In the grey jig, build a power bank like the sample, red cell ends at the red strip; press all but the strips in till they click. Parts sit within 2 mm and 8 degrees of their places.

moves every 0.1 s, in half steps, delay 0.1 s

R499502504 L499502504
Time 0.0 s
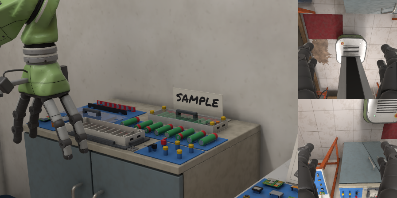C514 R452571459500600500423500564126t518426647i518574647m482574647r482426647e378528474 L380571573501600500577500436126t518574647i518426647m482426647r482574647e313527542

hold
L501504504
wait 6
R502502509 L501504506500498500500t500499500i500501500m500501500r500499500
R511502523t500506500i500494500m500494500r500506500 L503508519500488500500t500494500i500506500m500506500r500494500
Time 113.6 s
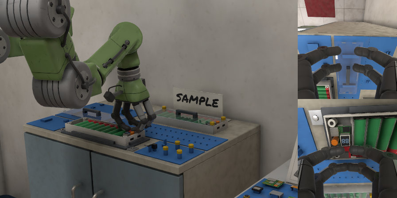C514 R488600561506600507424500565007t518488630i518511630m482505629r482494629e456550486 L430588631500600500564500577021t518519630i518481630m482482630r482518630e391539565

R499492496t500498499i500502499m500501499r500499499
R499474494t500497499i500503499m500502499r500498499
R505460487t500496500i500503500m500504500r500496500
R527470457503498497500t500498501i500502501m500507501r500494501
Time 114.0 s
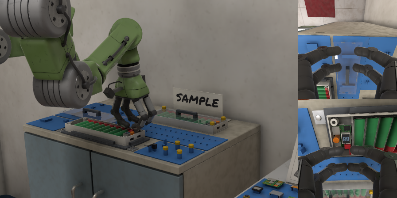C514 R488596561506600507424500565011t518486629i518513629m482508629r482492629e456550486 L430589631500600500564500577021t518519630i518481630m482482630r482518630e391539565

R549488426505498495500r500494501
R559498411507500496500
R557500411506500493500m500502501
R543506434503500495500t501500500
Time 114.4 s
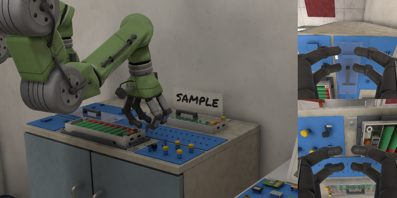C514 R498594545509599512423499564014t518485630i518515630m482514630r482486630e452550477 L430588631500600500564500577021t518519630i518481630m482482630r482518630e391539565

R525512459501500496500
R511508482m500501500
hold
R500500498
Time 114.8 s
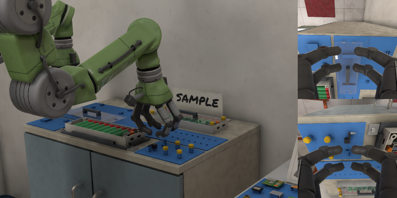C514 R504595538511598513423500564014t519484630i518515630m482515630r482486630e448550472 L430588631500600500564500577021t518519630i518481630m482482630r482518630e391539565

hold
R499502498
R497508497
R497516497
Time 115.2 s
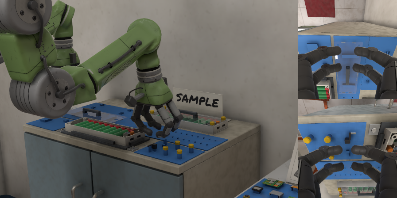C514 R504596538511598513423500564014t519484630i518515630m482515630r482486630e448550472 L430588631500600500564500577021t518519630i518481630m482482630r482518630e391539565

R499520498
R500520500
R500514500
R499508498
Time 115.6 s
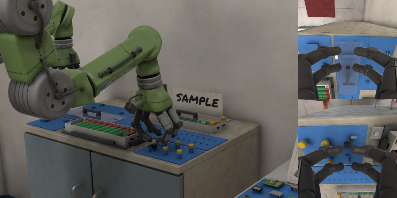C514 R503600538511599513423500564014t519484630i518515630m482515630r482486630e448550471 L430588631500600500564500577021t518519630i518481630m482482630r482518630e391539565

R499504498
hold
hold
Rt500503500i500498500m500497500r500502500 L513502489t500499500r500499500
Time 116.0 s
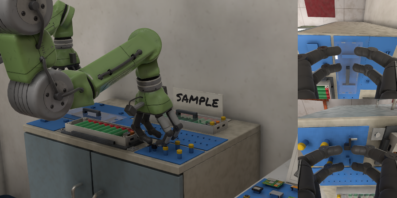C514 R503601538511599513423500564014t519484630i518515630m482515630r482486630e448551471 L430588631500600500564500577021t518519630i518481630m482482630r482518630e391539565

Rt500505500i500495500m500495500r500505500 L529506476i500501500
L549512460
Rt500504500i500495500m500495500r500505500 L564516448
Rt500499500i500500501m500495500r500505500 L572516443
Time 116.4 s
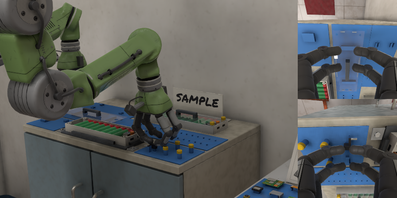C514 R503601538511599513423501564007t519489630i518511631m482511630r482490630e448551471 L438591625500600500564500577020t518518630i518482630m482482630r482517630e393540563

Rm500495500r500505500 L567518446
Ri500500499m500495500r500504500 L544522461
R498496500t500504498i500494496m500496497r500504497 L523522481
R498478500t500506498i500492496m500495496r500505496 L508514492
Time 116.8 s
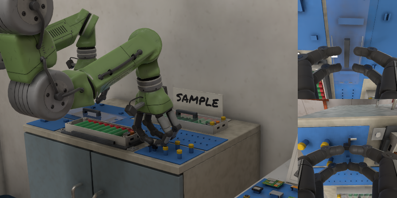C514 R504601538511599513423500564007t519488630i518511631m482507631r482493631e448551471 L451595615500600500564500577019t518518630i518482630m482482630r482517630e397541560

R493460504i500491496m500494495r500506495
R467462525t500506497i500490495m500494496r500506496
R437474548t500507496i500489494m500493496r500507496
R421486563t500508495i500488493m500492495r500508495
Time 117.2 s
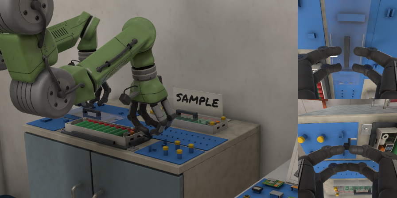C514 R499594542512598513423501564006t519488631i518510631m482506629r482494629e449550471 L451597615500600500564500577019t518518630i518482630m482482630r482517630e397542560

R422496565t500509495m500491495r500509495
R440504551
R461510532t499510494i500486492m500489494r500510494
R480508514t499510493i500485491m500489493r500511493
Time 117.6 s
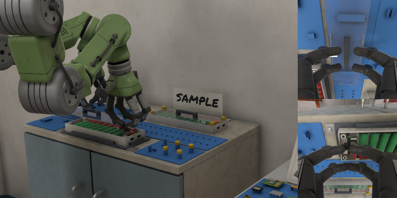C514 R484594554512598513423501564006t519489632i518511631m482506630r482494629e452550475 L451597615500600500564500577019t518518630i518482630m482482630r482517630e397542560

R494502501
Rt500511492i500484490m500488492r500512492
hold
hold
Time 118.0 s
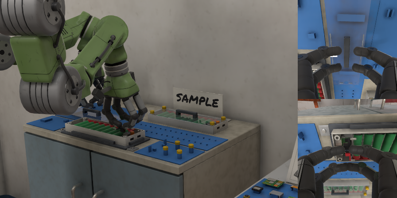C514 R483594555512598513423501564006t518489631i518511631m482505629r482495629e452550476 L451597615500600500564500577019t518518630i518482630m482482630r482517630e397542560

hold
R498506500502500499500 L496508499
R496514499505500497500 L496516499
R496516499505500497500 L499520498
R499514498 L499518498
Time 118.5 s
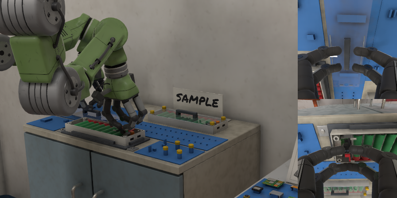C514 R483596555512598515423500564006t518489631i518511631m482505629r482495629e451551474 L451599615500600500564500577019t518518630i518482630m482482630r482517630e397542560

R500510498 L499514498
R499508498 L498508500
R498508500502500499500
R499508498503500497500 L499500498
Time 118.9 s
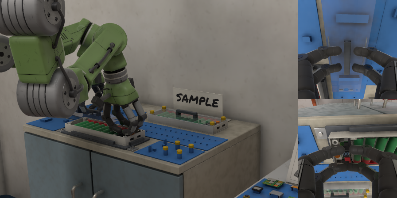C514 R482599555513598516423500564006t518489631i518511631m482505629r482495629e451551473 L451602615500600500564500577019t518518630i518482630m482482630r482517630e397543560

R497512495503500497500
R497514495503500497500
R497516495503500497500i499484491r500512493
R496518493502500499500
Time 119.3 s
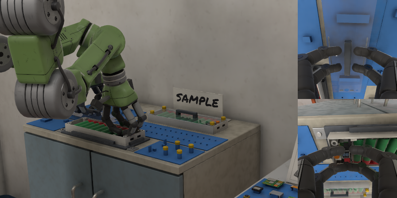C514 R482599555515597518423500564006t518489630i518511630m482505629r482495629e450551472 L451602615500600500564500577019t518518630i518482630m482482630r482517630e397543560

hold
hold
hold
R497508495t500506497i500491496m500494496r500506496 Lt500495500i500505500m500504500r500495500
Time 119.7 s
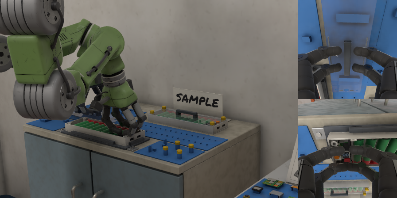C514 R482599555516597519423500564007t518488630i518511630m482505629r482495629e450551471 L451602615500600500564500577019t518518630i518482630m482482630r482517630e397543560

R499502496t500501500i500499500m500499500r500501500
R499496498t500499500i500501500m500501500r500499500 Li500505500m500504500r500495500
R500490498t500498500i500502500m500501500r500498500 Lt500497500i500505500m500504500r500495500
R503476497500498498500t500497500i500503500m500502500 Lt500497500i500500501m500504500
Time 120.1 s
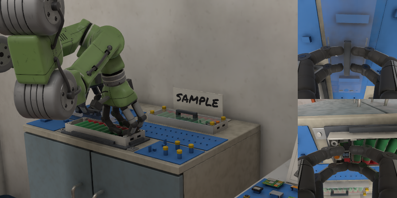C514 R482599555516597519423500564007t518488630i518511630m482507630r482493630e450551471 L451602615500600500564500577010t518513630i518487631m482486630r482513631e397543560

R508466494500488498500t500496500i500504500m500507500r500493500 Lt500502500i500499500m500504501r500501500
R527474484498456500500t500499500r500493501 Lt500497497i500508495m500506496r500493495
R546490470496426501500m500506500 L500496498t500492494i500516490m500513491r500486490
R560498465496410499500 L500480500t500487492i500520487m500518487r500479486
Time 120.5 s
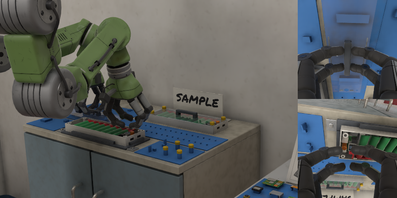C514 R487594553511597521410501544014t518485630i518515630m482513630r482487630e450551471 L451602615500600500564500577008t518513630i518488630m482488630r482512630e397543560

R562500464494404499500t501500500 L501462494i500517489m500517489r500481488
R562500464494402499500 L508456469t500489493i500517490m500516490
R562498464494402499500 L517458440r500482489
R560498465495404497500 L525472414
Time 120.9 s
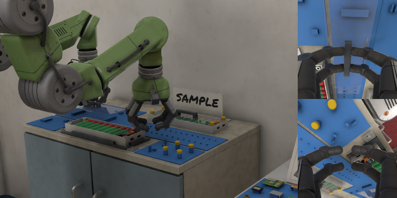C514 R500594545495598520403501474014t519485630i518515630m482515630r482486630e452549475 L452594610501600500564500577006t518511629i518490629m482489629r482510629e396542558

R553500468495412497500 L530490394
R539504477497436497500 L532498384
R524506485498460500500 L532500386
R510504494498480500500 L530500394
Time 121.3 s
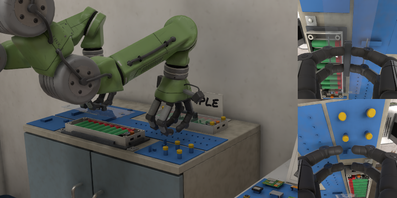C514 R510595539487598513432500426014t519485630i518515630m482515630r482486630e460546482 L459592588500600501564499577006t518511629i518489629m482489629r482510629e394544550

R500500498 L527502406
L519508432
L508514461
L502510484
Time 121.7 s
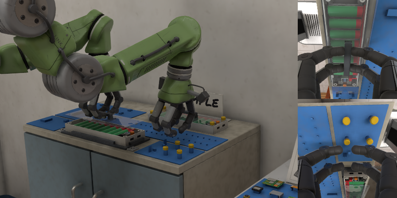C514 R511595539486598511437500423014t519485630i518515630m482515630r482486630e461545483 L465593570500600501564500577006t518511629i518489629m482489629r482510629e393545545

L501504494
hold
L498498500
R498500500 Li500516491m500516491r500483490
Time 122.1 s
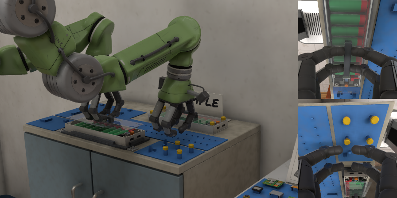C514 R511595539486598511436500423014t519485630i518515630m482515630r482486630e461545483 L465595569500600500564500577006t518511629i518489629m482489629r482510629e393545544

R498508500 L498504500500496500500
R498516500 L498512500500494500500
R498518500 L498514500
R498518500 L498512500
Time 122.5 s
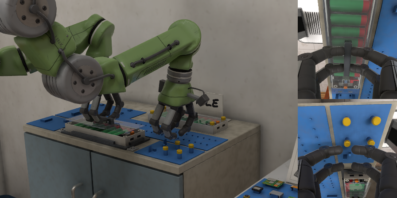C514 R511597539486598511436500423014t519485630i518515630m482515630r482486630e461546483 L465596569500600500562500579006t518511629i518489629m482489629r482510629e393546544

R498514500 L498508500
R497510497 L498506500
L496508499
L497514497
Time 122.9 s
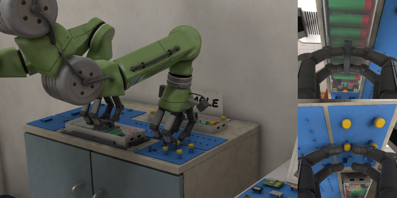C514 R511600539486598511436500423014t519485630i518515630m482515630r482486630e461547483 L465598569500600500562500579006t518511629i518489629m482488629r482510629e393546544

L497520497
L495526497
L495530497i500517490m500517491r500483490
L493532496
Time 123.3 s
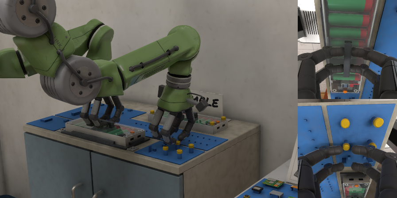C514 R511600539486598511436500423014t519485630i518515630m482515630r482486630e461547483 L465599569501600500562499579005t518511628i518489628m482489627r482510628e393547544

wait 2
L495528497
hold
R503500503
R505502503
hold
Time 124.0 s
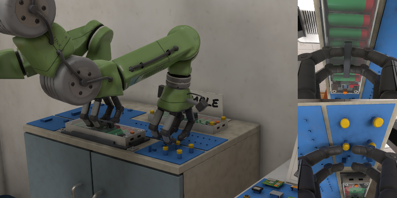C514 R511600539486598511436500423014t519485630i518515630m482515630r482486630e461547483 L465600569502600501562498579005t518511627i518490626m482489627r482510627e392547544

hold
hold
Rt500505500i500495500m500496500r500505500 L495514497t500495499i500509497m500509497r500491497
L496502499t500499500i500501500m500501500r500499500
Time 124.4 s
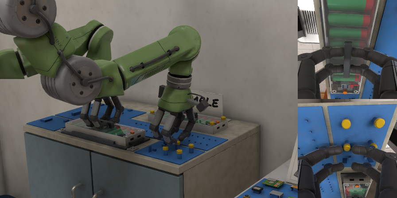C514 R511600539486598511436500423014t519485630i518515630m482515630r482486630e461547483 L465599569502600501562499579005t518511627i518490626m482489627r482510627e392547544

Ri500495500m500496500r500505500 L498498500t500500499i500500499m500500499r500499500
Rt500499500i500499500m500496500r500505500 L498490500t500501499i500500499m500500499r500500499
Rm500496500r500505500 L498472500t500502499i500500499m500500499r500501499
Rm500496500r500505500 L494456507t500503500i500499499m500499499r500502499
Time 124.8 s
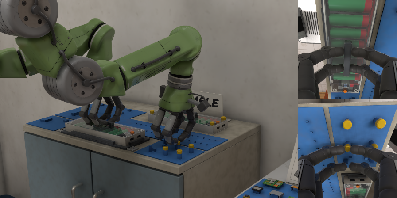C514 R512601539486598511436500423008t519489630i518513631m482510630r482492631e461547483 L465598569500600500562500578010t518513627i518487628m482486628r482512628e393547544

Ri500499499m500496500 L476458537t500509502i500491501m500491501r500510501
R498498500t500501500i500497499m500499500r500502499 L457470574t500515504i500484503m500484503r500516503
R498494500t500504498i500494497m500496497r500505496 L443484597t500518507i500480508m500480508r500520507
R498486501 L437492606t500516509i500482510m500483510r500518510
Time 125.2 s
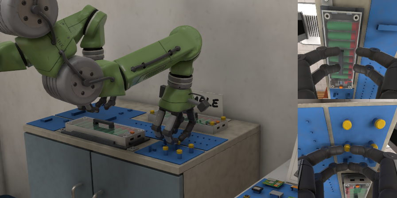C514 R512600539486598511436500423008t519488630i518512630m482508631r482494631e461547483 L459590580501600500562500578031t518524630i518478629m482477629r482522630e392544546

R498472501t500505498i500493497m500494497r500506497 L436496610502502500500i500488508m500489508
R495460503i500492496m500494497r500507497 L436498610t500505504r500506504
R478452515t500506497i500491495m500493496r500507496 L436498610502502500500
R457450535t500507496i500490494m500492495r500508495 L436496608501502502500
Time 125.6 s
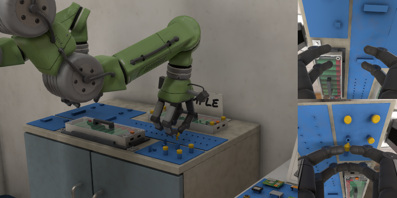C514 R511594540486598511436500423007t519488631i518512631m482507630r482495630e461545484 L445589604501600499563500578059t518538638i518463638m482462638r482537638e390543551

R435468554i500489494m500491495r500509495 L439496607
R419490569t500508495i500488493m500490494r500510494 L445498598502502500500
R419500571 L457498574
R428506560t499509495i500487493m500488494r500511493 L472498547
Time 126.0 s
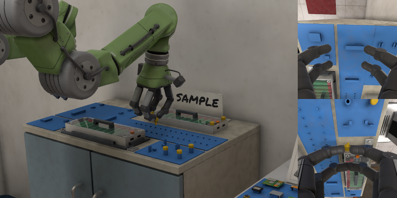C514 R496588553487599511436500423007t519489631i518512631m482507630r482495630e460545485 L433588626501600499564500577059t518538639i518462638m482462639r482537638e391540562

R451514540t499509494i500486492m500488493r500512492 L487498521
R475524519 L495498503
R491518504t500510493i500484491m500486492r500514491 L499498498
hold
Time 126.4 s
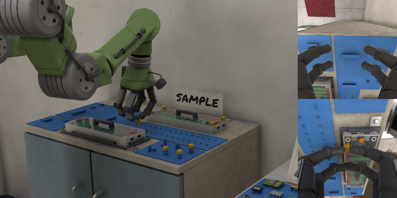C514 R487592561486599511436500423007t518489631i518512631m482507630r482495630e459546488 L430588631501600500564500577059t518538639i518462638m482462639r482537638e391539565

hold
hold
hold
hold
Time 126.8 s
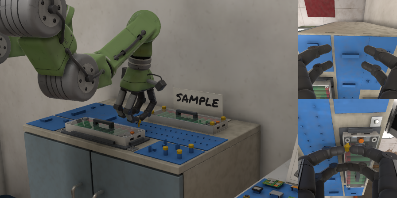C514 R487592560486598511436500423007t518489631i518512631m482506630r482496630e458546488 L430588631500600500564500577059t518538639i518462638m482462639r482537638e391539565

hold
R497498495 L501498496
hold
R499500498
hold
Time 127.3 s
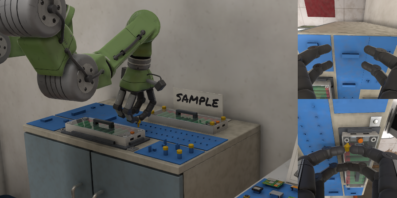C514 R487592560486598511436500423007t518489631i518512632m482506630r482496630e458546487 L430588630500600500564500577059t518538639i518462638m482462639r482537638e391539565

hold
R502502499
R505504497
R503506497
R500508498
